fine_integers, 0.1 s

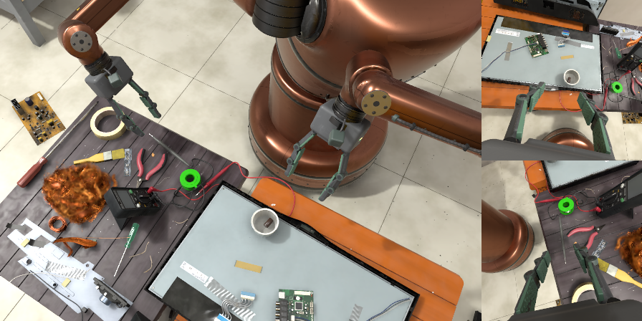R 114 -590 81, 39 33 -86, 65 -76 0, 58. L 438 -255 189, 29 -41 -86, -82 -57 0, 80. Camera 766 -481 1020, -44 10 -89, 26 97 -2
11362,-59034,8123,-26850,-9907,-7343,5805,43777,-25463,18884,24951,-13122,6780,8004

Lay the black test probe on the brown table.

10204,-60072,12501,-26847,-9903,-7347,8051,43773,-25463,18874,24949,-13120,6776,8003
